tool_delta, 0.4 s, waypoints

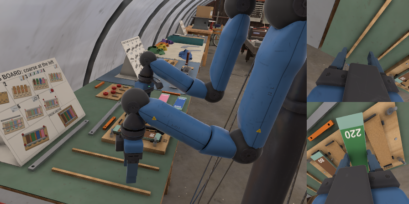R -15 449 1027, -6 100 1, 54 2 84, 53. L -29 466 577, -1 100 0, -19 0 98, 66. Base. Camera 530, 3 38 92, 100 -9 0

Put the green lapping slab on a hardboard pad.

R447436510501497464490 L500500500 B500500500
